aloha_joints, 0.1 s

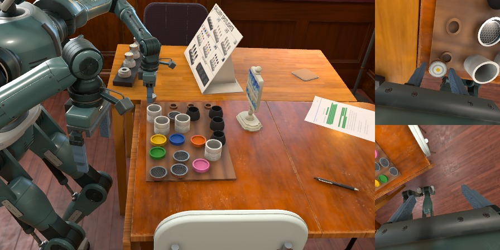R joints 110 67 -83 106 -75 111 -137, 400 -330 319, 1 0 -100, 0 -100 0, 110. L joints 83 80 -104 125 77 -73 59, 331 333 52, 0 -1 -100, 21 -98 1, 53. Torso joints 338. Base. Camera 693 -911 838, -13 80 -58, 98 20 5
[1.448, 1.398, -1.818, 2.185, 1.338, -1.279, 1.030, 0.48, 1.912, 1.164, -1.449, 1.858, -1.311, 1.938, -2.392, 1.00, 0.338, 0.000, 0.000, 0.000]

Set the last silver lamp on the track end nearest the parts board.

[1.438, 1.395, -1.822, 2.181, 1.328, -1.267, 1.034, 0.48, 1.912, 1.164, -1.449, 1.858, -1.311, 1.937, -2.392, 1.00, 0.338, 0.000, 0.000, 0.000]
